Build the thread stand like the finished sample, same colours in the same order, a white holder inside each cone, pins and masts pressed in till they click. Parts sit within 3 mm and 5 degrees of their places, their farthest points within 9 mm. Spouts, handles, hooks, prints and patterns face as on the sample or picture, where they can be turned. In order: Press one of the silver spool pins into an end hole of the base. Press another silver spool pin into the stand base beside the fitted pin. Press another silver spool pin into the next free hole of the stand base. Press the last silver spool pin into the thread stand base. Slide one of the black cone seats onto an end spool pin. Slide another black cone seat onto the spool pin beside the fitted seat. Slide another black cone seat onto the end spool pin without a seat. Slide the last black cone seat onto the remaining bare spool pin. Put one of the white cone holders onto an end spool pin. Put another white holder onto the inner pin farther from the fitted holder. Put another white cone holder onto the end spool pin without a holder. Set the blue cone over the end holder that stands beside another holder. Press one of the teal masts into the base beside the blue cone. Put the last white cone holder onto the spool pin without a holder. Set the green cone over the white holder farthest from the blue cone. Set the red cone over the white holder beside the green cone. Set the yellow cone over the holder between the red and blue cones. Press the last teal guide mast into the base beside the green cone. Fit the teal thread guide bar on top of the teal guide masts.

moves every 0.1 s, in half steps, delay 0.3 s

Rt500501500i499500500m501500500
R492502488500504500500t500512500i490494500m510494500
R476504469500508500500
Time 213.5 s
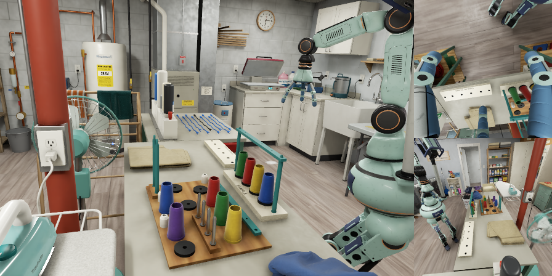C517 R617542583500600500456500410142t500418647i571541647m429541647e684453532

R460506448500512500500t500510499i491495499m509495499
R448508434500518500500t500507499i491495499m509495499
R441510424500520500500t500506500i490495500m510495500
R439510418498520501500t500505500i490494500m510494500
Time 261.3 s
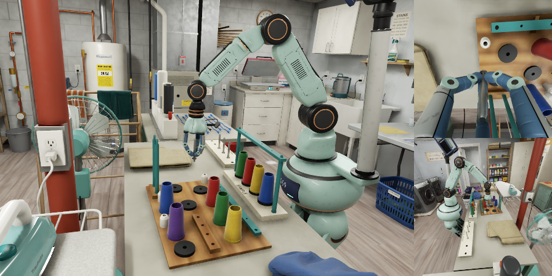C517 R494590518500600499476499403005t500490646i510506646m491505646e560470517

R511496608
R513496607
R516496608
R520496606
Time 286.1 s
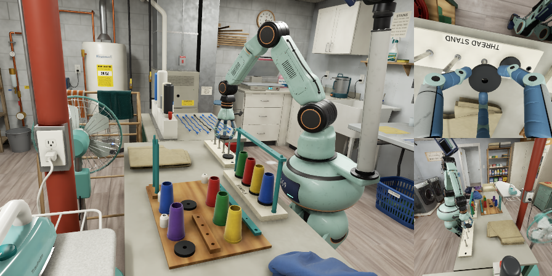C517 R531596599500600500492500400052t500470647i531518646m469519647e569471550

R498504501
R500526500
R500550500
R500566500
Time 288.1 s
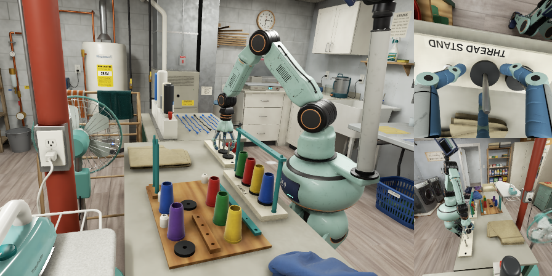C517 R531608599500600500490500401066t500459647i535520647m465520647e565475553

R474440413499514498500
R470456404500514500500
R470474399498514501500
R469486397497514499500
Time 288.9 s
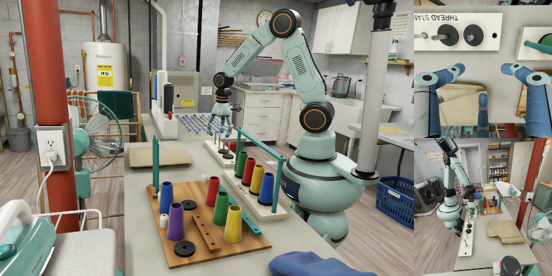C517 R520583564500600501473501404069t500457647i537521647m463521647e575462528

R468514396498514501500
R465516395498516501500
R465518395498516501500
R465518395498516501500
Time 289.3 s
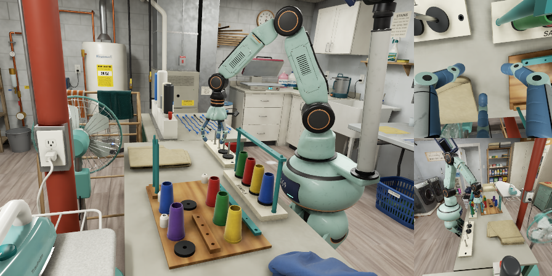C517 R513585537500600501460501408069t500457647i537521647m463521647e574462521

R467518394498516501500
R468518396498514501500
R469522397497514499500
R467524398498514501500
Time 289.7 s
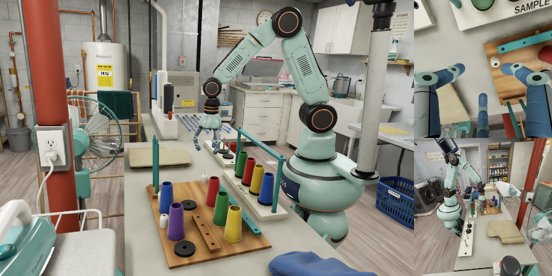C517 R507589517500600501451501413069t500457647i537521647m463521647e569465514

R466526397498514501500
R467530398498514501500
R468536400498514501500
R469542406498514501500
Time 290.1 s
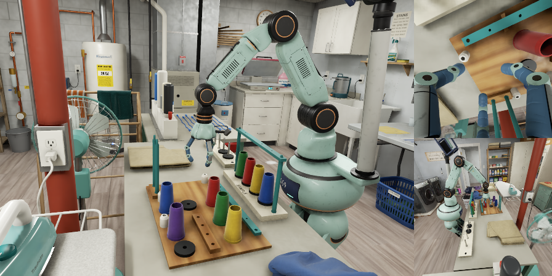C517 R500593494500600501441501419069t500457647i537521647m463521647e561471505

R474552417498512501500
R478560435498510501500
R486558462
R495550485
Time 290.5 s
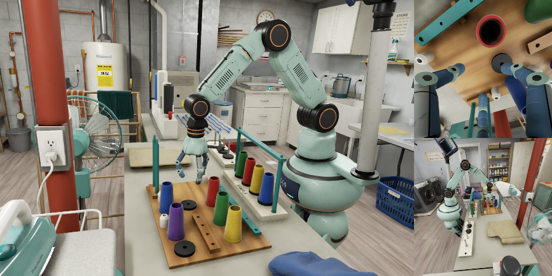C517 R493602472500600501433501426069t500457647i537521647m463521647e552481494

R498530496
hold
hold
hold
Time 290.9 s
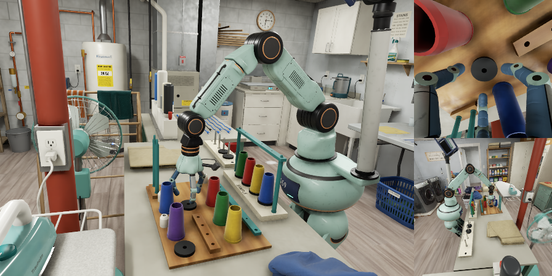C517 R491613465500600500431500428069t500457647i537521647m463521647e547488490

hold
R500514500
R499528498
R499532498
R501526497t500506500i496498500m505497500
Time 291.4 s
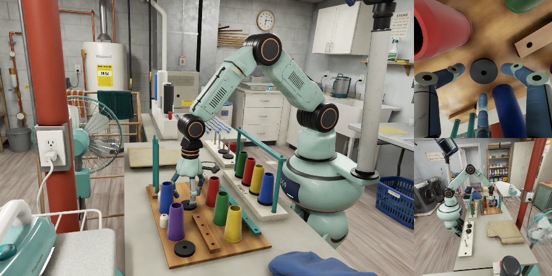C517 R491614465500600500431500428069t500457647i537521647m463521647e547489490

R501514497500498500500
R502504499500496500500t500506500i496497500
Rt500506500i496497500m505498500
Rt500506500i496497500m505498500
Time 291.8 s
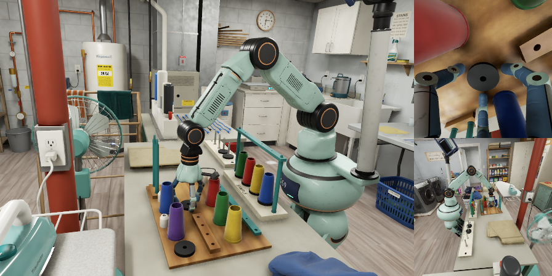C517 R491620464500600500431500428065t500460647i535520647m464520647e545492488

Rt500506500i495497500m505498500
Rt500507499i495498500m505497500
Rt500504499i497499499m503498499
Rt500505498i495497498m506497498
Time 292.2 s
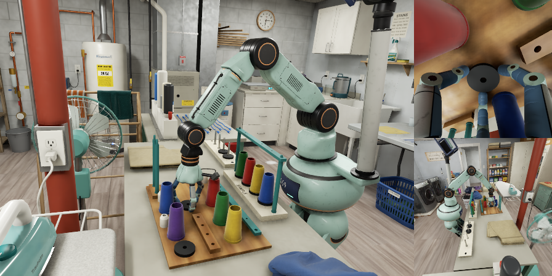C517 R491619464500600500432500427054t500467647i531518647m469518647e545492488

Ri495497498
hold
R501500502t500504499
R501486506
R503468516500498500500
R507458539500496500500
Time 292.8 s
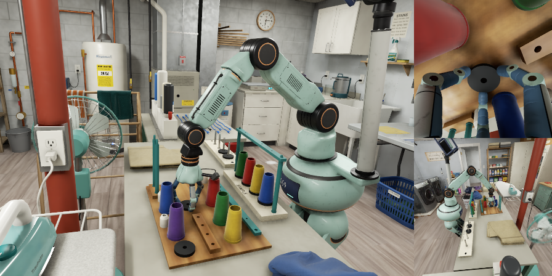C517 R491620464500600500432500427052t500468647i530517646m469518646e545492488

R512460563500494500500
R515466583500492500500
R518470598502492499500
R520474601501492497500
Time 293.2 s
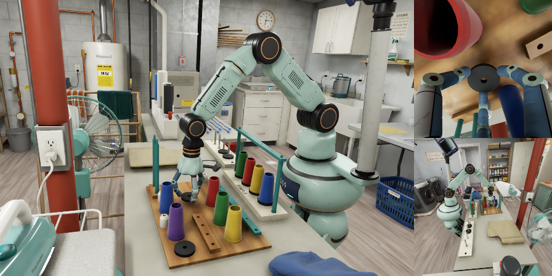C517 R493612473499600500434499425053t500468647i530517646m469518646e549485494

R520476601499492498500
R520478601500492500500
R520480603502492499500
R520482603502490499500
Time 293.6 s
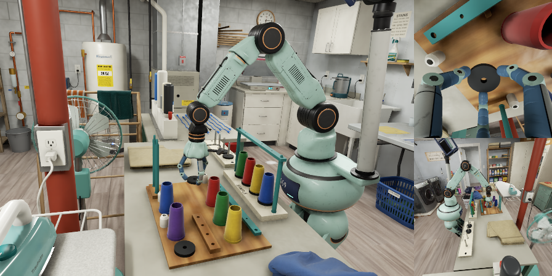C517 R497605497500600499439499420053t500468647i530517646m469518646e553477505

R520482601502490499500
R518482602502492499500
R519484604502492499500
R519484604502492499500
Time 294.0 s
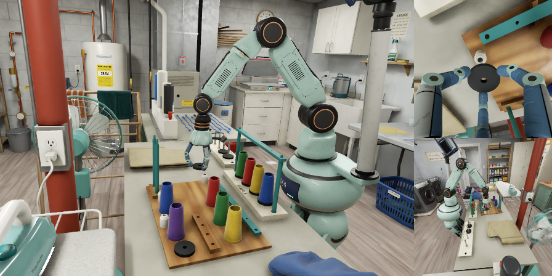C517 R501601518500600499445499417053t500468647i530517646m469518646e558472515

R520484603502492499500
R520484601502492499500
R519482604500490500500
R519482604501490502500
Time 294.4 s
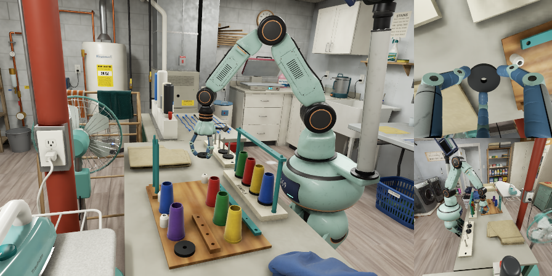C517 R505598541500600499450500413053t500468647i530517646m469518646e561470524

R518484602503492501500
R519484604502492499500
R518484602502492499500
R518484602502492499500
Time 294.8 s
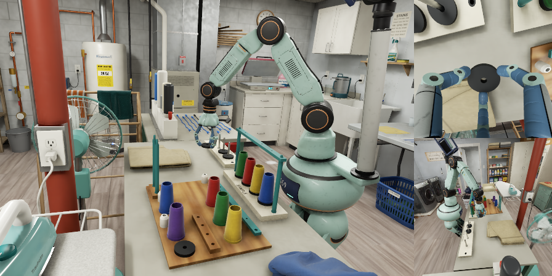C517 R509594564499600499456499410053t500468647i530517646m469518646e563470534

R519484604502492499500
R520486606502490499500
R518486602500490500500
R518488602500492500500
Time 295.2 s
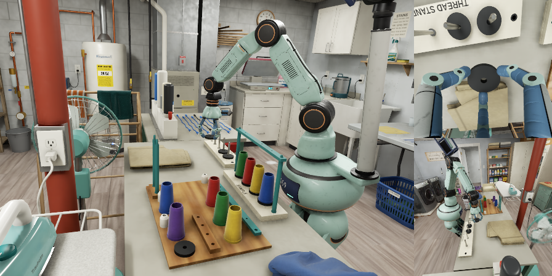C517 R513590591500600500463500407053t500468647i530517646m469518646e564472544

R520490606502492499500
R519492604503492501500
R518496602503492501500
R518502593502492499500
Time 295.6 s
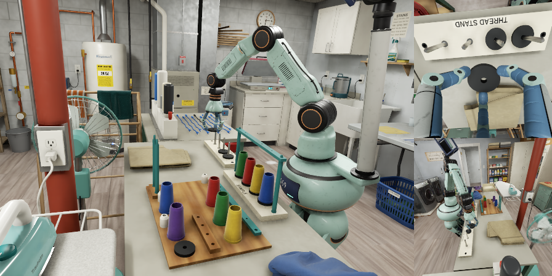C517 R517587611500600499469499405053t500468647i530517646m469518646e564477556

R514510575500494500500
R508520549501496502500
R504526527i494498499
R502518508
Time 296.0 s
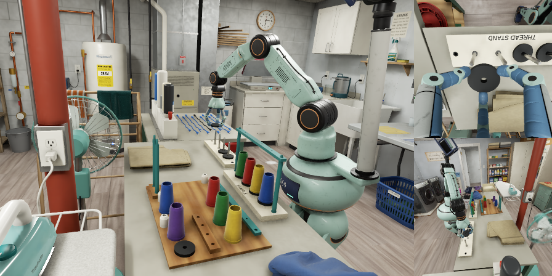C517 R520588631500600499474499403053t500468647i530517646m469518646e564485567

R501506502502500499500
hold
hold
R499508498
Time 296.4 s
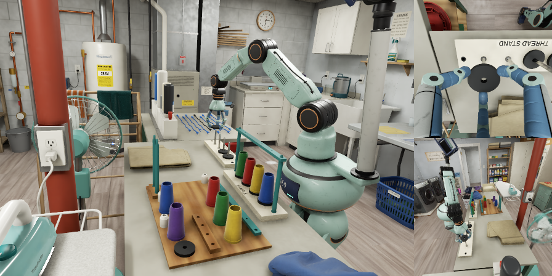C517 R521592635500600500475500403053t500468647i530518646m469518646e564487570

R499516498
R500518500
R500516500
R500514500
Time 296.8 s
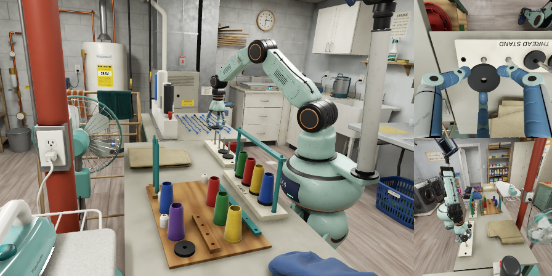C517 R521593634500600500475500403053t500468647i530518646m469518646e563488571

R500512500
hold
hold
hold
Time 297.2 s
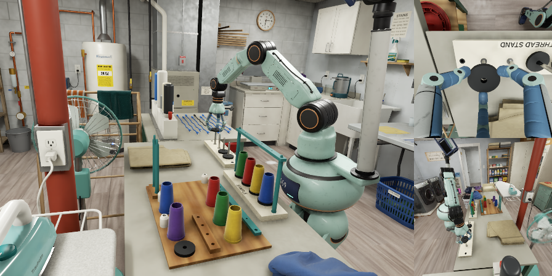C517 R521596634500600500475500403053t500468647i530518647m469518646e563489571

R500526500
R500554500
R500568500
R500570500
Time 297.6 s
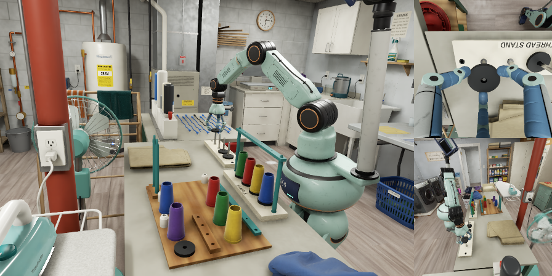C517 R521599634500600500475500403053t500468647i530518647m469518646e562490572

R500558500
R500542500t500503499i496497499m504498499
R500522500500502500500t500501500i499499500m501499500
R500506500500504500500t500499500i501501500m499500500
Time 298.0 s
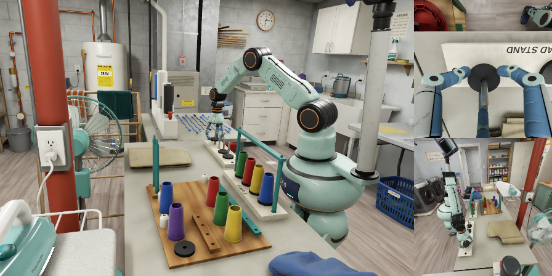C517 R521613634500600500475500403053t500468647i530518647m469518646e559498576

R500500500500504500500t500497500i503502500m497502500
Rt500496500i503502500m497502500
Ri502501500
Rt500497500m500499500
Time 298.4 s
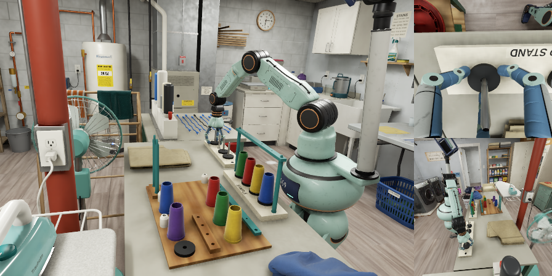C517 R521616635500600500473500404056t500466647i532519647m468519647e558499577

R500494500t500495500i502501500m498500500
R500472500
R501448497
R499424485m499501500
